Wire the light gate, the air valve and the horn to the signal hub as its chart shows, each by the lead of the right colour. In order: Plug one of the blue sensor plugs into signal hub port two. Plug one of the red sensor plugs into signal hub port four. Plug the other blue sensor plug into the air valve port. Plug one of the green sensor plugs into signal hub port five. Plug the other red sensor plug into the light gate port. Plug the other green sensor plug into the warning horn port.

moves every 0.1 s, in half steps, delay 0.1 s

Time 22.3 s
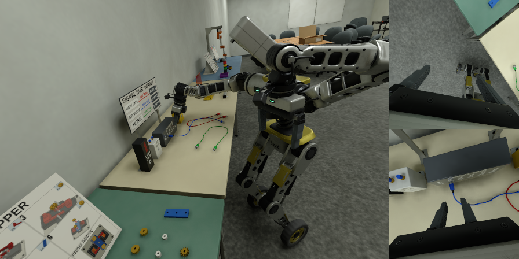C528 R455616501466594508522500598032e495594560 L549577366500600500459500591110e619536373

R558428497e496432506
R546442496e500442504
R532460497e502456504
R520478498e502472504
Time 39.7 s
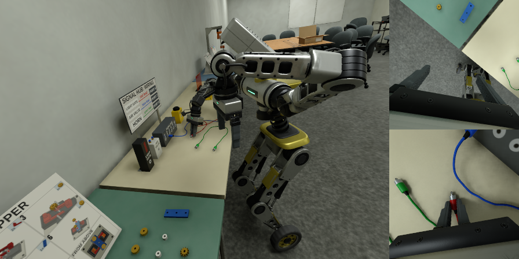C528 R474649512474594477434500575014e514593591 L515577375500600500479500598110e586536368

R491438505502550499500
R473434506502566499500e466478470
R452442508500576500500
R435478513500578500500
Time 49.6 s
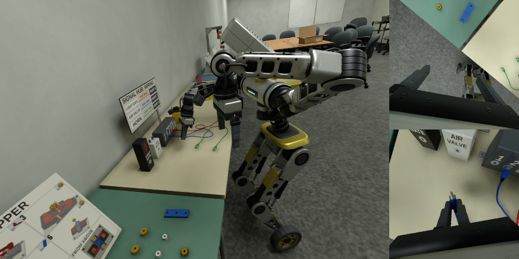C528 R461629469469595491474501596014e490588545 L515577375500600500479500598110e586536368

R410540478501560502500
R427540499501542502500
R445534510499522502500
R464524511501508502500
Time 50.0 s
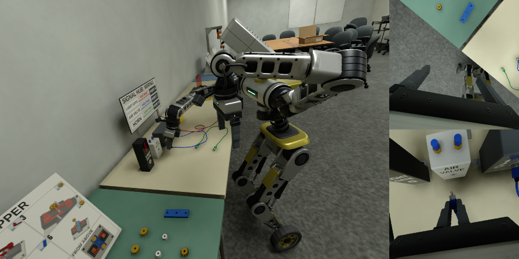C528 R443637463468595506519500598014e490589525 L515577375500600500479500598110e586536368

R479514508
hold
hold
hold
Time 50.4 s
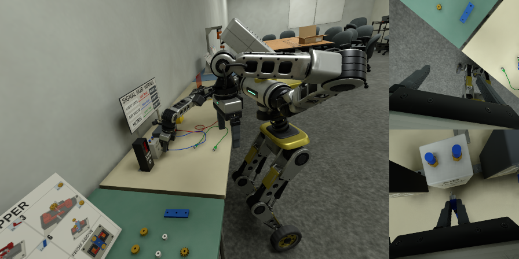C528 R438640464467594507522500597014e491590523 L515577375500600500479500598110e586536368

hold
hold
hold
R495502510
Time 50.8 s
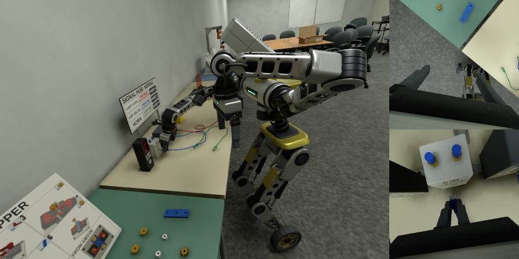C528 R438640464467594507522500597014e491590523 L515577375500600500479500598110e586536368

R491502517501500502500
R487502514
R485500506
R480500504
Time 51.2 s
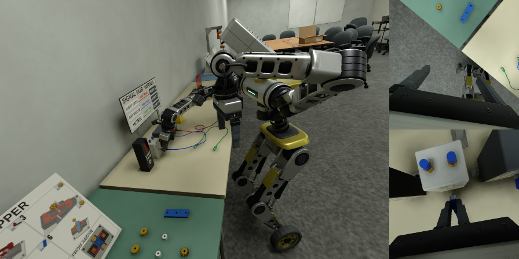C528 R436641467467594508522500598014e491590525 L515577376500600500479500598110e586536368

R478498502
R474500505
R471500507
R473500508
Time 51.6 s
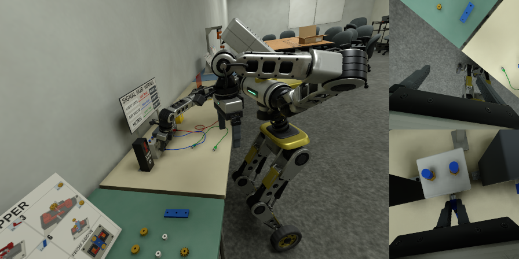C528 R433641467468595508522500597014e491590522 L516577376499600500479500598110e586536368

R479500506
hold
hold
R490500503
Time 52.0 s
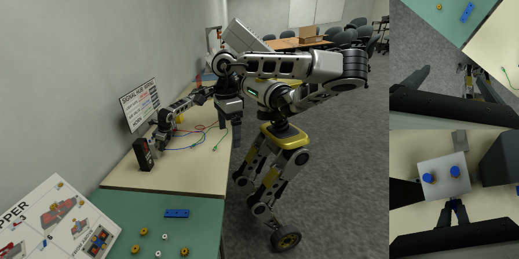C528 R433640467469595508522500597014e491589522 L516577375499600500479500598110e586536368

R502502499
R504502499
hold
hold
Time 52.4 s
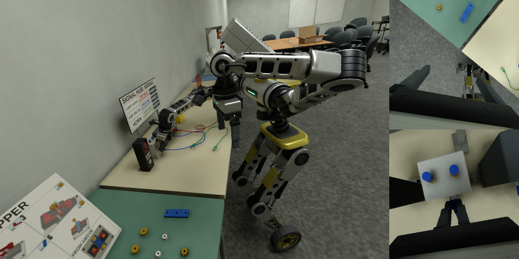C528 R433641467466594508522500597014e491590523 L515577376500600500479500598110e586536368

R502500499500500500511
R500500500
hold
hold
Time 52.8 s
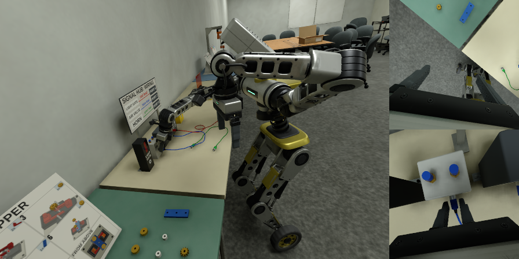C528 R433641467466594508522500597025e491590524 L515577375500600500479500598110e586536368

hold
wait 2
R504486499
R512472499500496500500e495480510
R530458504499480498500
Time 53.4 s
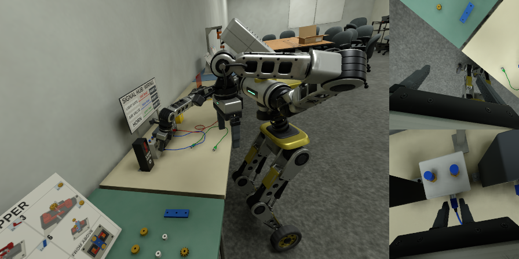C528 R433639467466594507522500598025e491590524 L515577375500600500479500598110e586536368

R550452513499464498507
R571462527500448500500
R587478539500436500500
R599492546499430498500
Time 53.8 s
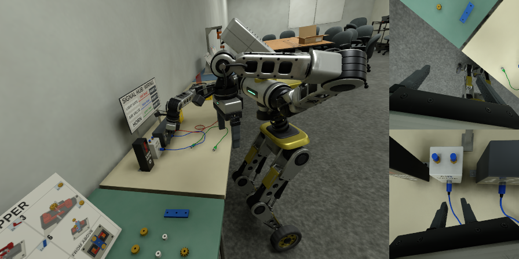C528 R446630471465594496490500600032e489586537 L515577375500600500479500598110e586536368

R605502551501426498500e521508608
R603510551502428499500e528504602
R597518546499432498500
R574530532499442498500
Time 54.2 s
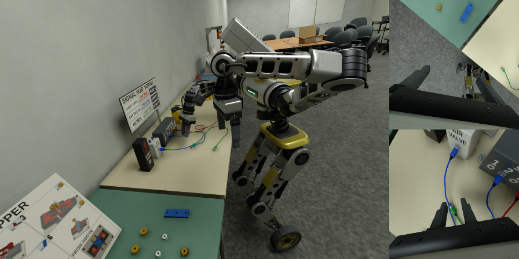C528 R468631482472594480440500580032e493588561 L515577375500600500479500598110e586536367

R546540516501456498500
R524542503501472498500
R505532496500488500500
R499518496500496500500
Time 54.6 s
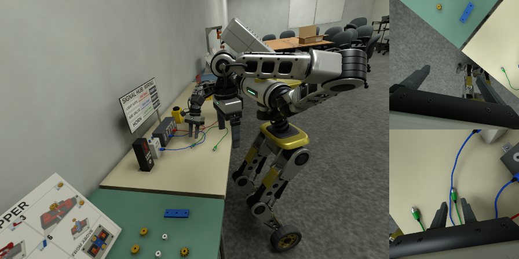C528 R477638485480594473420500560032e498592571 L515577375500600500479500598110e586536368

hold
hold
hold
R504512520512502492500
R506526536522502483500
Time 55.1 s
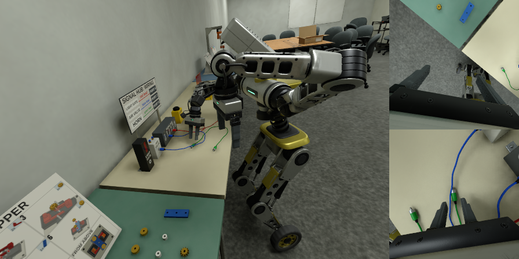C528 R477640484480594472420500559032e498593571 L515577375500600500479500598110e586536368

R506534534525502480500
R505538524524500483500
R503532512516500489500
R502524501507500496500
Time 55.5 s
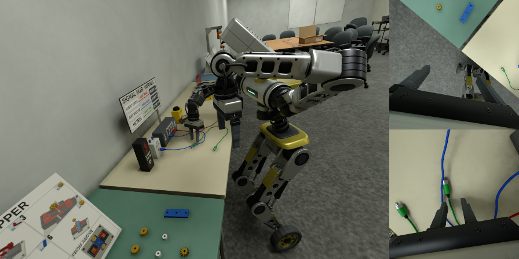C528 R478648491493599491420500560032e496594566 L515577375500600500479500598110e586536368

R506514492
R510504485498500501500
R502500479492500507500
R490498474486500510500
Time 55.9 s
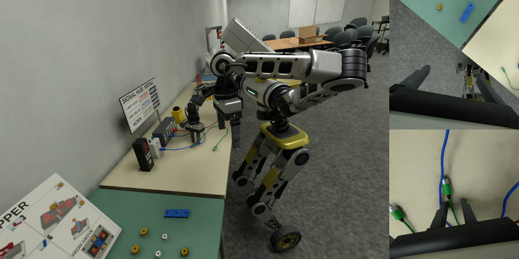C528 R479650490494600492420500560032e496595565 L515577375500600500479500598110e586536368

R484498473481500514500
R482498474479500514500
R483500478481500514500
R487500483484500511500
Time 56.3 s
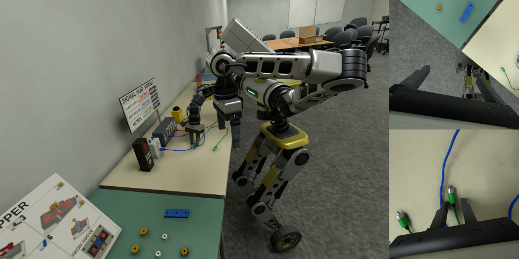C528 R476650484485597480420500560032e497597566 L515577375500600500479500598110e586536368

R493500492492500507500e503496510
R497498497e499492502
hold
R500500500500500500468
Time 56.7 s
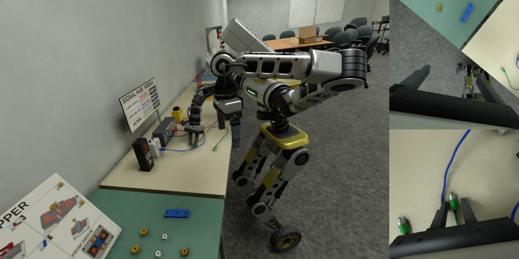C528 R475650482479594473420500560032e498597568 L515577375500600500479500598110e586536368

hold
hold
hold
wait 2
R500484500500502500500
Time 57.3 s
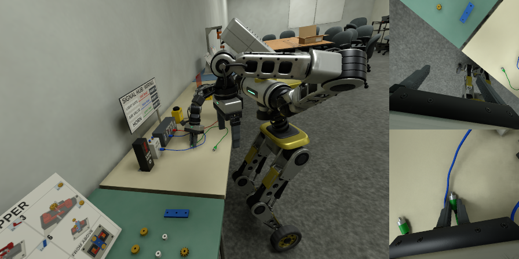C528 R475650482479594473420500560014e498597568 L515577375500600500479500598110e586536368

R501466502500508500500
R497440511500524500500
R491424528500544500500
R483430563501560498500
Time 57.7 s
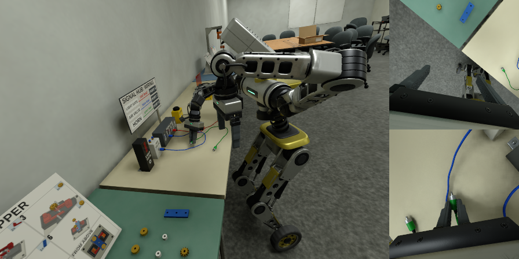C528 R474640483476594476429500570014e497592569 L515577375500600500479500598110e586536368

R475448599501570498500
R469474620499574498500
R466498625499574498500e542486565
R457516615502572499500
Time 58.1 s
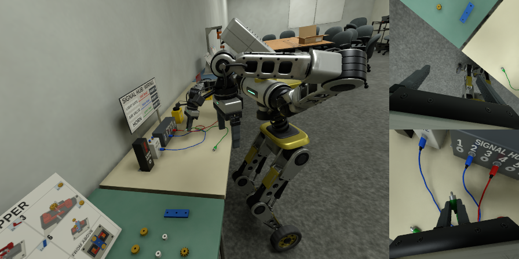C528 R469631502469594489468501595014e502589578 L515577375500600500479500598110e586536368

R448526599502566499500
R446534570502550499500
R447536541500532500500
R459530518500514500500
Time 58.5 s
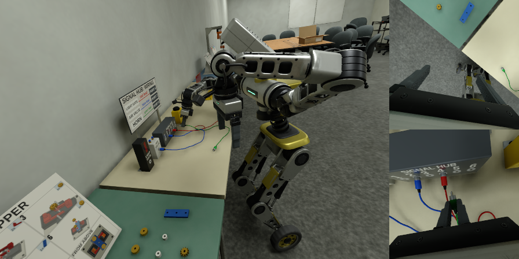C528 R457637525468595506519500598014e507590585 L515577376500600500479500598110e586536368

R473520506
R486510502
hold
hold
